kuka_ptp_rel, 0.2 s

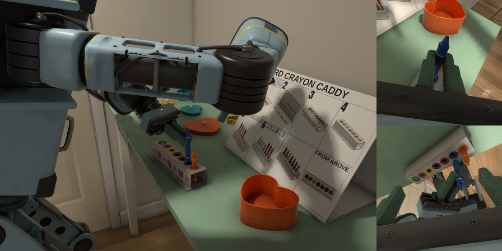R joints 101 40 -78 89 109 -102 -104, 459 -195 193, -42 20 -88, -42 -91 -1, 110. L joints 64 13 -82 112 15 -43 33, 362 -184 120, 33 -84 -43, -93 -37 1, 13. Torso joints 448. Base. Camera -2 -818 500, 46 78 -42, 86 -52 -2

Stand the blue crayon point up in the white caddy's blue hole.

L: PTP_REL {A1 -0.53, A2 0.06, A3 -0.19, A4 -0.65, A5 -0.45, A6 0.79, A7 -0.17}
L: GRIP(8.9)
